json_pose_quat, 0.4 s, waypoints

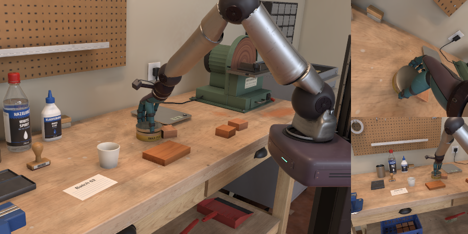R 516 -300 52, 5 0 -100, 37 -93 2, 88, tips 15 -6 125, 22 96 126, 4 99 125, -13 96 121, -28 94 108. Camera 565 968 490, -11 -95 -30, -99 10 5
{"arm": {"position": [0.516, -0.300, 0.052], "rotation": [0.003, 0.981, 0.191, 0.026], "gripper": 0.088, "thumb": [0.015, -0.006, 0.125], "index": [0.022, 0.096, 0.126], "middle": [0.004, 0.099, 0.125], "ring": [-0.013, 0.096, 0.121], "little": [-0.028, 0.094, 0.108]}}

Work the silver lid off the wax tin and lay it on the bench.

{"arm": {"position": [0.516, -0.300, 0.068], "gripper": 0.073, "thumb": [0.015, 0.006, 0.127], "index": [0.020, 0.089, 0.126], "middle": [0.004, 0.096, 0.126], "ring": [-0.012, 0.093, 0.121]}}
